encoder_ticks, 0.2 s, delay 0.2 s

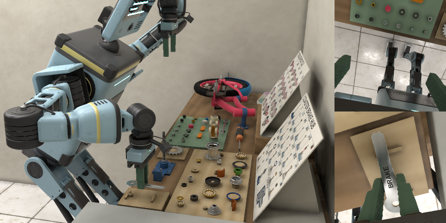R joints 129 85 -101 126 -91 88 -136, 381 -404 57, 1 0 -100, -6 -100 0, 19. L joints 159 43 -78 117 -45 108 -95, 319 178 354, 0 0 -100, 0 -100 0, 110. Torso joints 364. Base. Camera 715 -1389 627, -24 92 -32, 97 25 -1
3512,3020,900,3485,1011,3044,500,19,3861,2543,1161,3379,1539,3281,963,110,364,0,0,2048

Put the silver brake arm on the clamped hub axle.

3607,2927,881,3520,1085,3080,924,0,3862,2543,1160,3379,1540,3280,962,110,364,0,0,2048
